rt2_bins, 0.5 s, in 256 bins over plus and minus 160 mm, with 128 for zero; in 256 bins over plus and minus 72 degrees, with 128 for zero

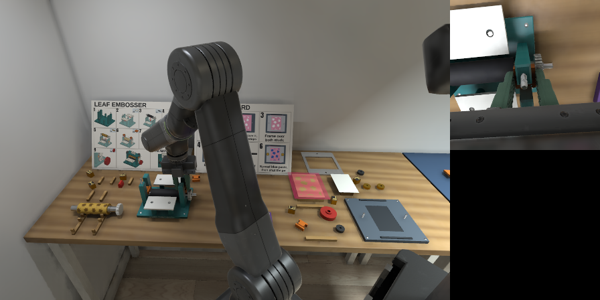R 504 -72 87, -2 -2 -100, -68 -73 3, 28. Base. Camera -102 252 693, 63 -54 -56, -65 -76 0

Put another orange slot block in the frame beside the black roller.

0 128 128 121 130 126 128 213 128 128 128
